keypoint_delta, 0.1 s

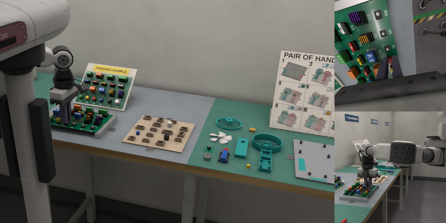R -329 583 1183, -1 100 0, -28 0 -96, 12. Camera 1427, 2 41 91, 100 -5 0

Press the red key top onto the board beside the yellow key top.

R500499500504500514496500486
